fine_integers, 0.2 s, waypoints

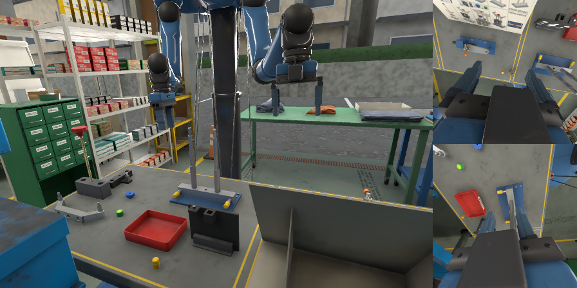R 500 -6 1029, 7 7 -100, -100 2 -7, 44. L 565 461 1110, 12 6 -99, 0 -100 -6, 94. Base. Camera 1210 513 1231, -87 -39 -31, -39 92 -4
49966,-591,102944,-21321,21717,31,4442,56540,46054,111034,-30750,38,-1786,9400,0,0,0

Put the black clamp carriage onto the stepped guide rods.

50640,-10468,96508,-26391,15599,3,4442,56557,46053,111022,-30815,23,-1636,9400,9,-3,-1
